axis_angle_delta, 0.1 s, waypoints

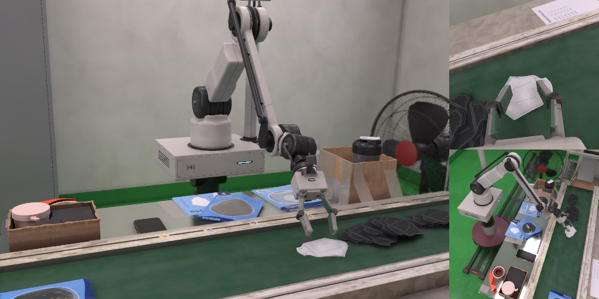R 898 -41 71, 76 -16 -64, -20 -98 0, 50. Camera 1801 -676 536, -90 37 -24, 38 92 2

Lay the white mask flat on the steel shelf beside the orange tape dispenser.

position: 0.4 -0.1 -0.2; gripper: 5.0
